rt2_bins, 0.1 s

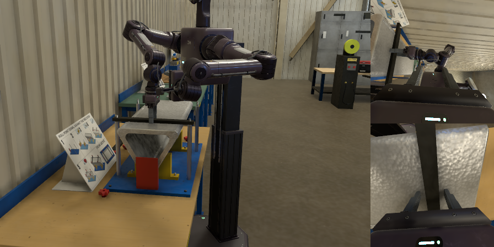R 347 99 294, 0 0 -100, 50 87 0, 60. L 358 330 506, 4 -100 2, 0 2 100, 52. Base. Camera 827 1632 715, -37 -89 -27, -92 38 2

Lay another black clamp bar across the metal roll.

0 128 128 131 128 128 128 116 128 128 128 128 128 128 135 128 128 128
